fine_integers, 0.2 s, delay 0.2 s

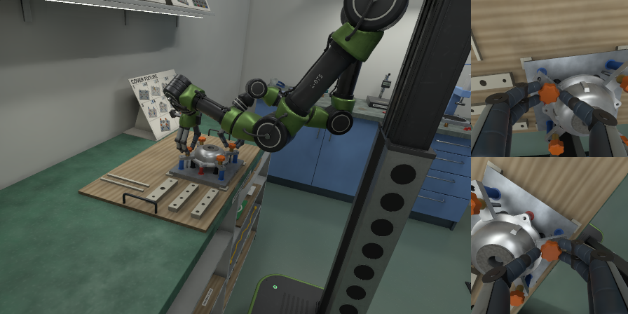R 444 -72 113, -1 0 -100, -79 -62 1, 27, tips 0 -22 144, 12 22 146, -12 22 147. L 570 57 113, 0 0 -100, -20 -98 0, 27, tips 0 23 144, 12 -22 147, -12 -20 146. Base. Camera 142 983 560, 23 -88 -41, -94 -31 12
44397,-7221,11341,28180,-13758,-58,2668,0,-2214,14415,1152,2169,14630,-1152,2159,14667,57001,5668,11318,-31247,3189,-50,2683,0,2307,14447,1151,-2178,14663,-1151,-1994,14638,0,0,0

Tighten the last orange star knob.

44240,-7195,11320,31395,39,-41,2662,0,-2232,14401,1152,2086,14605,-1151,2072,14622,57134,5622,11338,-29457,-10862,46,2812,0,2354,14425,1152,-2165,14632,-1151,-1980,14611,18,-5,-4
